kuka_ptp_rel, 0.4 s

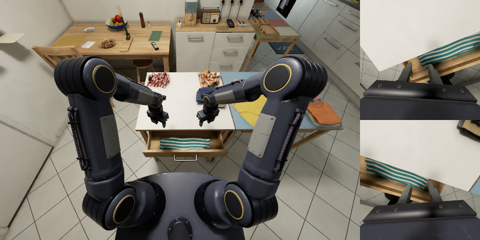R joints -10 41 -3 104 -28 38 5, 465 -148 912, 3 2 -100, 41 -91 0, 43. L joints -20 45 -12 104 -18 36 -1, 462 116 905, 3 -2 -100, -46 -89 1, 42. Torso joints 571. Base. Head 0 56. Camera 44 0 1572, 56 0 -83, 0 -100 0

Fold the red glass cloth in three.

R: PTP_REL {A1 -0.24, A2 4.96, A3 5.71, A4 -12.90, A5 0.03, A6 8.11, A7 -11.21}
R: GRIP(38.4)
L: PTP_REL {A1 5.36, A2 2.46, A3 6.13, A4 -11.62, A5 -1.74, A6 7.59, A7 -15.39}
L: GRIP(42.6)
